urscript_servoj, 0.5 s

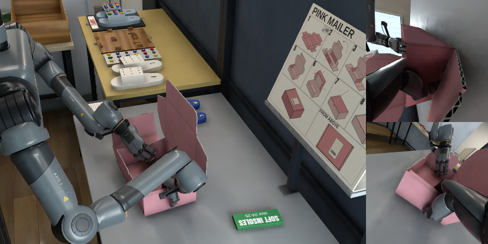R joints 13 32 -24 98 73 -79 -69, 473 -143 31, 0 6 -100, -9 99 6, 3, tips 17 39 121, 25 59 123, 6 59 123, -14 61 120. L joints 14 58 -67 111 -14 -20 1, 470 108 32, 68 8 -73, -7 100 4, 2, tips 17 -34 123, 24 -54 124, 6 -51 122, -13 -49 120. Torso joints 741. Base. Camera 154 -1181 1053, 27 79 -55, 95 -32 1
servoj([0.2272, 0.5669, -0.4192, 1.7099, 1.2668, -1.3824, -1.2035]) # right
rq_move(246) # right
set_thumb([0.017, 0.039, 0.121]) # right
set_index([0.025, 0.059, 0.123]) # right
set_middle([0.006, 0.059, 0.123]) # right
set_ring([-0.014, 0.061, 0.120]) # right
servoj([0.2410, 1.0064, -1.1625, 1.9447, -0.2381, -0.3495, 0.0251]) # left
rq_move(250) # left
set_thumb([0.017, -0.034, 0.123]) # left
set_index([0.024, -0.054, 0.124]) # left
set_middle([0.006, -0.051, 0.122]) # left
set_ring([-0.013, -0.049, 0.120]) # left
set_torso([0.741])
set_base([0.000, 0.000, 0.0000])

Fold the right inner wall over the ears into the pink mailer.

servoj([0.2268, 0.5674, -0.4188, 1.7082, 1.2666, -1.3817, -1.2057]) # right
rq_move(255) # right
set_thumb([0.020, 0.061, 0.111]) # right
set_index([0.024, 0.044, 0.118]) # right
set_middle([0.006, 0.052, 0.120]) # right
set_ring([-0.014, 0.059, 0.119]) # right
servoj([0.5783, 1.2625, -1.3556, 2.2112, 0.2712, -0.4073, 0.0102]) # left
rq_move(163) # left
set_thumb([0.017, -0.019, 0.123]) # left
set_index([0.025, -0.071, 0.125]) # left
set_middle([0.006, -0.071, 0.124]) # left
set_ring([-0.015, -0.069, 0.121]) # left
set_base([0.000, 0.000, -0.0004])
